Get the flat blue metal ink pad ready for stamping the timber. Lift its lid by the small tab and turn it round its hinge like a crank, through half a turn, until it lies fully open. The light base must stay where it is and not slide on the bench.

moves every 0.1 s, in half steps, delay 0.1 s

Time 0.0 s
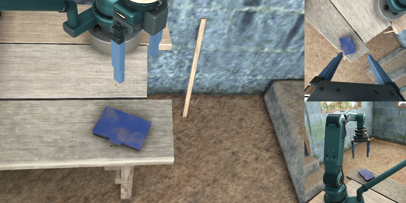C554 R498602346500600500565500576080

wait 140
R497502495502500499460
R479518473505506493460
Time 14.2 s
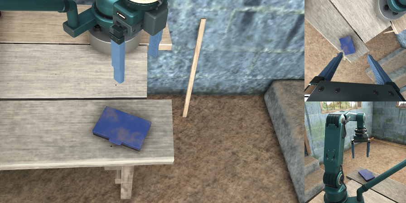C554 R498602346500600500565500576063

R461536446512512485461
R445554425518520475500
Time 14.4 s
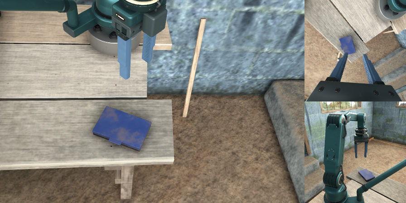C554 R496604344502600501566498575038

R440564416521522471500
R446568422522524468500
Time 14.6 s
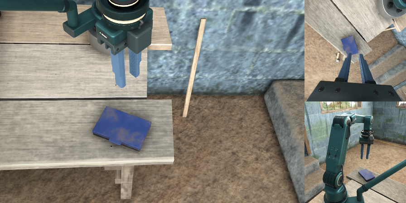C554 R490609336512599508571486569024

R456570433522524468500
R468568447521524471500
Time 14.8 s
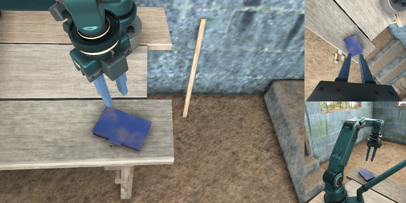C554 R487614331519597513573477565024

R479568457521522471500
R491570471523522470500
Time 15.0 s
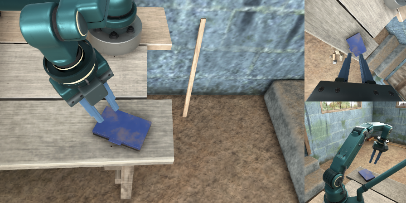C554 R484619327529594517575467558024

R502572483524524467500
R507564492519522472500
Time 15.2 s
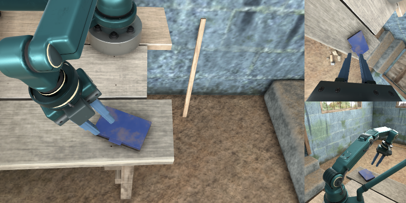C554 R484625324538590521575457550024

R507542496513514482500
hold
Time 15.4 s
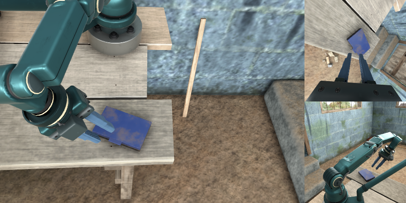C554 R485630324547585524574448543024

hold
hold
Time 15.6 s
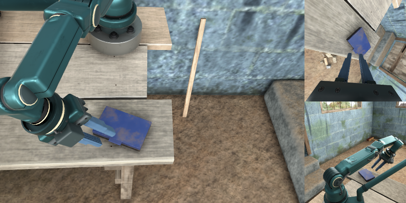C554 R485632324549584524573445541024

hold
hold
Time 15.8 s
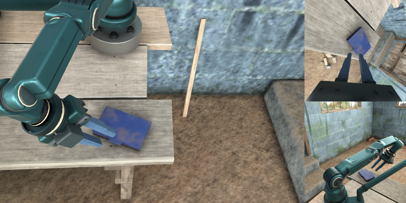C554 R485632324549584524573445541024

hold
hold
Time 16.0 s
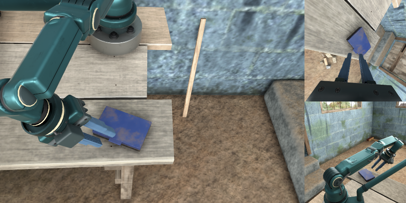C554 R485632324549584524573445541024

hold
hold
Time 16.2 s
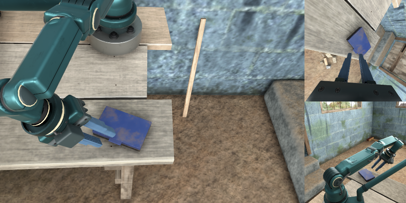C554 R485632324549584524573446541024

hold
R509518504
